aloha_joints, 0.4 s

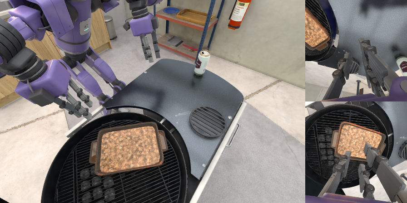R joints 21 88 31 103 96 -99 68, 500 -458 257, 20 14 -97, 73 64 24, 27. L joints 117 44 -66 108 80 -93 106, 558 -82 247, 29 -8 -95, -27 95 -16, 25. Torso joints 407. Camera 828 -577 624, -30 54 -79, 89 46 -2
[2.051, 0.760, -1.153, 1.878, 1.398, -1.624, 1.858, 0.19, 0.362, 1.541, 0.536, 1.791, 1.667, -1.723, 1.185, 0.21, 0.407]

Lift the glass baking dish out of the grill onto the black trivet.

[2.016, 0.543, -1.261, 1.859, 1.118, -1.592, 2.180, 0.19, 0.363, 1.430, 0.421, 1.666, 1.582, -1.567, 1.534, 0.21, 0.410]
